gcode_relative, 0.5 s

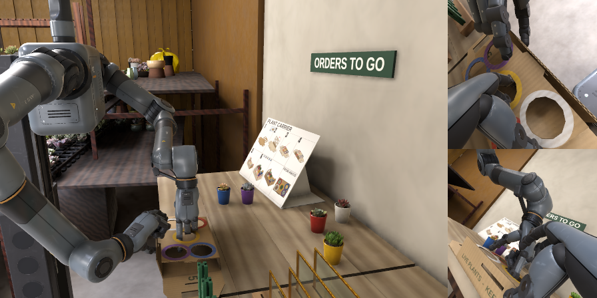R 286 -268 80, 54 55 -64, 47 43 77, 46, tips 17 4 123, 27 89 124, 6 44 75, -13 40 67. L 356 -176 40, 3 43 -90, 5 90 43, 70, tips 18 3 124, 31 -123 115, 6 -44 75, -13 -41 67. Base. Camera 285 -1101 540, 20 94 -26, 98 -21 -1

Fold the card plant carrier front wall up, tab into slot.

T1 G91 G1 X2.5 Y-0.2 Z0.1 A0.0 B0.0 C0.0 S31.2
T1 M100 (thumb) -1.3 1.6 0.9
T2 G91 G1 X0.6 Y0.7 Z-0.7 A-0.8 B-0.2 C-0.4 S69.0
